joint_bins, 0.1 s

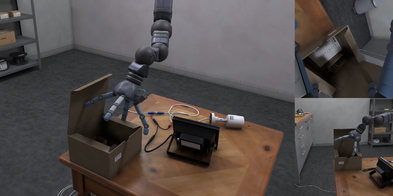R joints -26 27 63 38 -56 63, 549 125 168, 55 -11 -82, 19 -95 26, 150, tips 0 -112 127, 115 0 129, 0 114 129, -115 0 128. Torso joints 528. Camera 1224 639 678, -78 -45 -44, -52 86 4

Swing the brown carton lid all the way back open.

134 128 131 121 122 143 255 128 128 128 128 128 128 128 128 128 128 128 128 128
